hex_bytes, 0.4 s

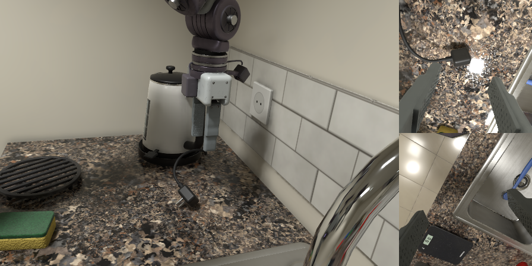R -189 107 -6, 0 100 0, 45 0 89, 104. L 24 254 577, 0 100 0, 33 0 -94, 60. Camera 409, 3 38 92, 100 -7 0

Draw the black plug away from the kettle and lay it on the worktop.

8087FE7FC8008008000007FA7FC7FC8008008006B8
